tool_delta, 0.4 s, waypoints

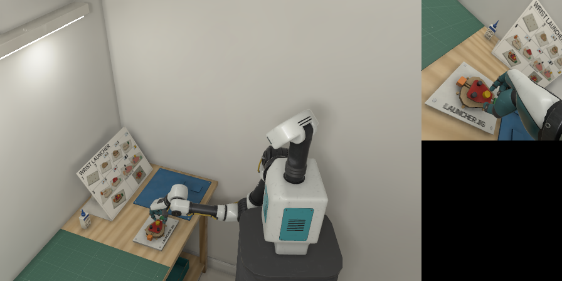R -232 1388 1250, 0 100 1, -93 0 37, 18, tips 15 23 124, 15 70 126, 6 43 74, -10 41 65, -21 39 59. Base. Camera 1450, 0 59 80, 100 -1 0

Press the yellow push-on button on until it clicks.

R501487502500500500501t500500500i500500499m500500500r500499501l500500500 B500500500
